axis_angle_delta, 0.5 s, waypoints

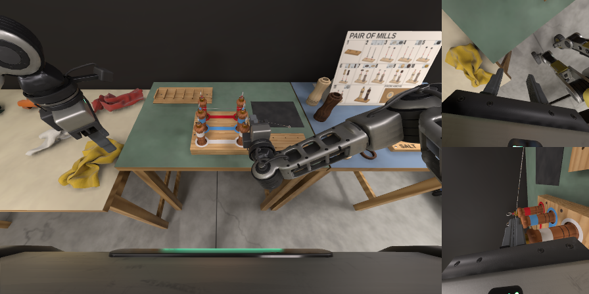R 469 -107 142, 99 2 -11, -11 -10 -99, 0. L 340 290 195, 0 0 -100, -76 -64 0, 50. Base. Head 0 55. Camera 112 0 489, 57 0 -82, 0 -100 0

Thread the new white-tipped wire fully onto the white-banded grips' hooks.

right position: 0.0 0.1 -0.2; rotation: -0.99 0.08 0.13 3.7
left position: 0.0 0.0 0.0; rotation: 0.67 -0.03 0.74 0.1
base: 0.0 0.0 0.0
